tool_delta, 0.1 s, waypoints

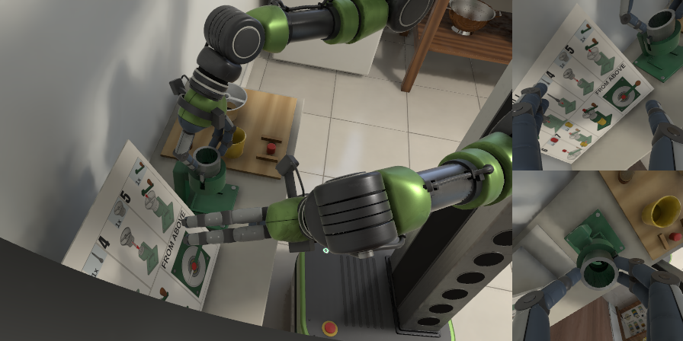R -49 623 553, 2 100 0, 69 -1 73, 42, tips 0 -29 145, 12 29 147, -12 31 147. L 0 554 353, -78 58 23, 61 62 49, 126, tips 0 75 145, 12 -74 147, -12 -74 147. Base. Camera 782, 6 77 64, 100 -7 0

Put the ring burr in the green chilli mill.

R500500504501500496486t500515496i500488498m500485497 L501500500500500500500 B501499500
